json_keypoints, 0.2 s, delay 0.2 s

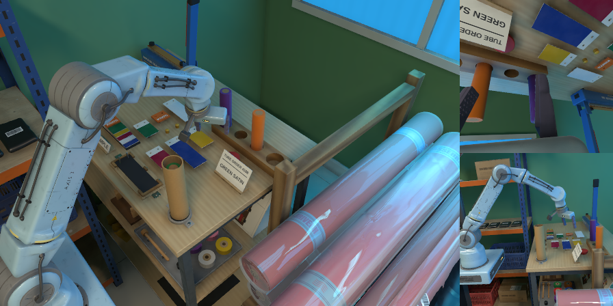R 625 135 198, 19 20 -96, -65 76 3, 72. Base. Camera 126 -566 917, 47 54 -69, 75 -66 0
{"arm": {"points": [602.0, 110.7, 313.1, 654.4, 100.2, 196.2, 595.0, 170.3, 199.4]}, "base": [0.0, 0.0, 0.000]}

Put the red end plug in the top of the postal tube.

{"arm": {"points": [668.9, 135.3, 238.2, 701.5, 104.0, 117.9, 649.3, 179.7, 119.2]}, "base": [0.0, -0.3, 0.000]}
